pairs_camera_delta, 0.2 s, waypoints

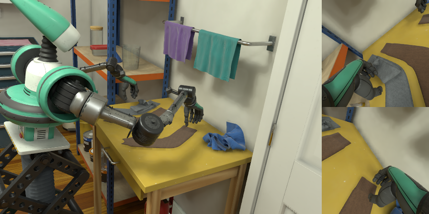R 143 75 1436, -8 92 38, 53 -29 80, 36, tips 15 21 124, 21 72 125, 4 72 125, -12 73 122, -28 75 110. L -176 -58 1628, -7 92 39, -86 14 -50, 36, tips 15 -22 124, 21 -72 125, 4 -72 125, -12 -73 122, -28 -75 109. Base. Camera 1515, 7 -92 -38

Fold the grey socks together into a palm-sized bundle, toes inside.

R: position x=+0 y=+0 z=+0 grip=-1 thumb thumb_x=+0 thumb_y=+0 thumb_z=+0 index index_x=+0 index_y=+0 index_z=+0 middle middle_x=+0 middle_y=+0 middle_z=+0 ring ring_x=+0 ring_y=+0 ring_z=+0 little little_x=+0 little_y=+0 little_z=+0 | L: position x=-35 y=+6 z=-13 rotation rx=-0.7 ry=+6.7 rz=+2.8 thumb thumb_x=+0 thumb_y=+0 thumb_z=+0 index index_x=+0 index_y=+0 index_z=+0 middle middle_x=+0 middle_y=+1 middle_z=+0 ring ring_x=+0 ring_y=+0 ring_z=+0 little little_x=+0 little_y=+1 little_z=+0 | base forward=+0 left=+0 turn_left=+0.0
